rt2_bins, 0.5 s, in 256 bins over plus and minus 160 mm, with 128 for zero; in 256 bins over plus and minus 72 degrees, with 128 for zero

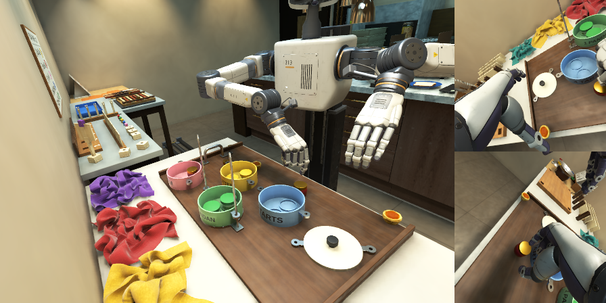R 447 188 96, 0 -1 -100, 16 99 -1, 31, tips 15 15 124, 15 79 126, 6 43 74, -10 40 66, -22 39 60. L 452 381 206, 0 0 -100, -100 -4 0, 96, tips 15 29 113, 21 -123 113, 4 -123 114, -12 -124 110, -29 -118 91. Base. Camera 1019 556 488, -58 -69 -43, -73 68 -10

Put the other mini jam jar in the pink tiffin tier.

0 134 147 115 128 128 128 171 128 128 128 128 128 128 128 128 128 128 128 128 128 128 128 128 128 128 128 128 128 0 128 128 128 128 128 128 128 128 128 128 128 128 128 128 128 128 128 128
